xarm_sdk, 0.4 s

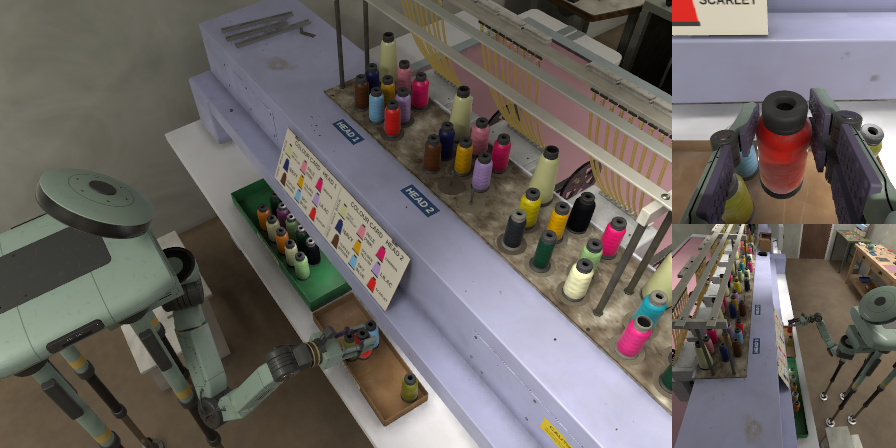R 584 -381 206, 94 -3 -33, -3 -100 0, 41. Base. Camera 184 -1057 1561, 31 59 -75, 85 -53 -7
arm.set_servo_cartesian([583.5, -381.4, 205.8, 179.8, -70.8, -1.7])
arm.set_gripper_position(294)
base.move(0.0, 0.0, 0.0)

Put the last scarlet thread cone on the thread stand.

arm.set_servo_cartesian([597.2, -373.7, 281.0, 179.1, -71.5, -2.4])
arm.set_gripper_position(144)
base.move(0.0, -0.1, 0.0)
